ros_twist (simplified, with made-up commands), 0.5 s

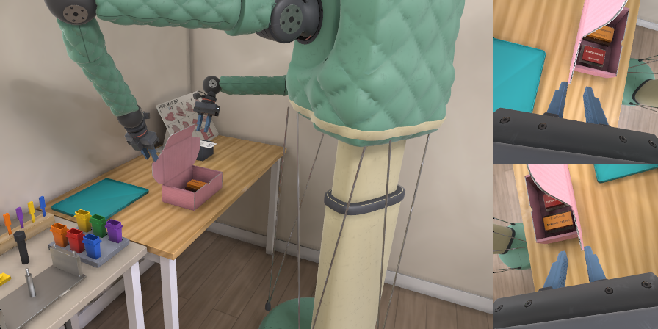R 663 237 238, -27 37 -89, 81 58 -1, 28. L 447 543 234, 26 -37 -89, -81 -58 1, 28. Base. Camera -906 921 798, 79 -47 -39, -50 -87 3

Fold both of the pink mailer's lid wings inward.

right_twist: {linear: {x: -0.011, y: 0.048, z: -0.101}, angular: {x: 0.06, y: -0.07, z: -0.02}}
right_gripper: {position: 0.028}
left_twist: {linear: {x: 0.048, y: -0.035, z: -0.098}, angular: {x: 0.04, y: -0.08, z: -0.02}}
left_gripper: {position: 0.028}
cmd_vel: {linear: {x: 0.000, y: 0.000}, angular: {z: 0.000}}
